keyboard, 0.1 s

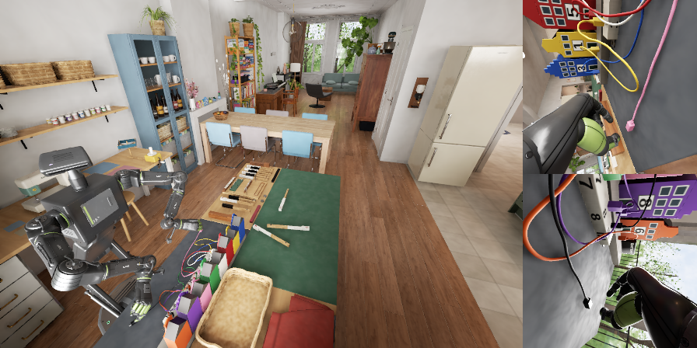R -578 1027 516, -49 61 -61, 77 -2 -64, 11, tips 15 28 124, 15 65 125, 6 44 74, -10 40 66, -22 39 60. L -429 1025 1068, 20 63 75, -96 0 26, 11, tips 15 -28 124, 15 -66 125, 6 -43 74, -10 -40 66, -21 -39 60. Base. Camera 1077, -1 51 86, 100 2 0

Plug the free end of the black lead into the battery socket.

R> f1 w1 L> f2
